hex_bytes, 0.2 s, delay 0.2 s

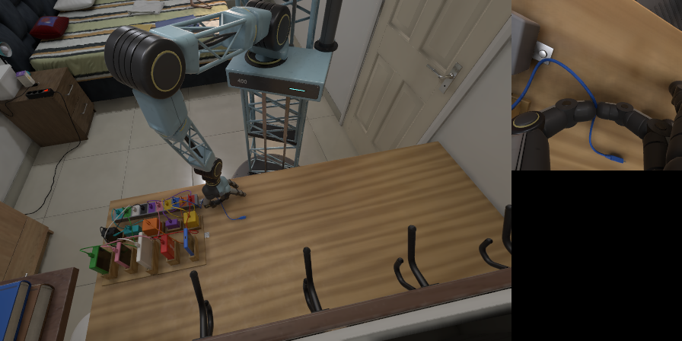R -206 998 543, 0 100 0, 82 0 57, 0, tips 0 -13 156, 30 105 171, 0 8 158, -30 109 169. Camera 1016, -3 81 58, 100 4 0

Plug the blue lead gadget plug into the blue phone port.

7F37FB719800800800D5D8008117F88008387DC8007E27F980081F7EC
